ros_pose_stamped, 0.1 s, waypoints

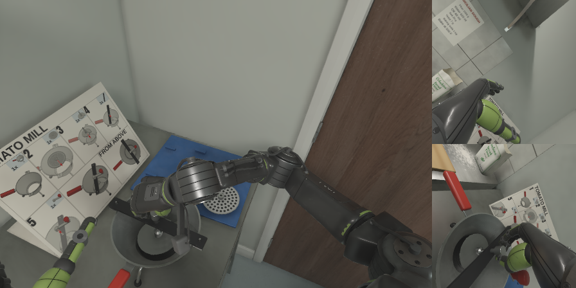R 519 -108 166, 16 -30 -94, 87 49 -1, 12, tips 18 33 124, 24 62 126, 8 57 125, -10 43 56, -22 42 51. L 497 98 413, 64 -76 12, -75 -65 -10, 96, tips 15 12 123, 21 -106 124, 4 -106 125, -13 -107 122, -28 -104 102. Camera 239 135 727, 35 -64 -68, -84 -54 7
right_pose: {position: {x: 0.5187, y: -0.1083, z: 0.1658}, orientation: {x: 0.497, y: 0.850, z: -0.092, w: 0.146}}
right_gripper: {position: 0.0116}
right_thumb: {thumb_x: 0.0176, thumb_y: 0.0326, thumb_z: 0.1243}
right_index: {index_x: 0.0240, index_y: 0.0617, index_z: 0.1258}
right_middle: {middle_x: 0.0081, middle_y: 0.0567, middle_z: 0.1254}
right_ring: {ring_x: -0.0099, ring_y: 0.0432, ring_z: 0.0558}
right_little: {little_x: -0.0217, little_y: 0.0418, little_z: 0.0509}
left_pose: {position: {x: 0.4967, y: 0.0979, z: 0.4131}, orientation: {x: 0.587, y: -0.309, z: 0.694, w: 0.281}}
left_gripper: {position: 0.0960}
left_thumb: {thumb_x: 0.0150, thumb_y: 0.0120, thumb_z: 0.1231}
left_index: {index_x: 0.0211, index_y: -0.1056, index_z: 0.1242}
left_middle: {middle_x: 0.0040, middle_y: -0.1062, middle_z: 0.1253}
left_ring: {ring_x: -0.0126, ring_y: -0.1069, ring_z: 0.1215}
left_little: {little_x: -0.0282, little_y: -0.1044, little_z: 0.1022}

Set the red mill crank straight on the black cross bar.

right_pose: {position: {x: 0.5187, y: -0.1083, z: 0.1578}, orientation: {x: 0.497, y: 0.850, z: -0.093, w: 0.147}}
right_gripper: {position: 0.0000}
right_thumb: {thumb_x: 0.0189, thumb_y: 0.0603, thumb_z: 0.1125}
right_index: {index_x: 0.0216, index_y: 0.0481, index_z: 0.1206}
right_middle: {middle_x: 0.0055, middle_y: 0.0421, middle_z: 0.1177}
right_ring: {ring_x: -0.0100, ring_y: 0.0426, ring_z: 0.0560}
right_little: {little_x: -0.0210, little_y: 0.0410, little_z: 0.0516}
left_pose: {position: {x: 0.4977, y: 0.0979, z: 0.4123}, orientation: {x: 0.587, y: -0.311, z: 0.693, w: 0.282}}
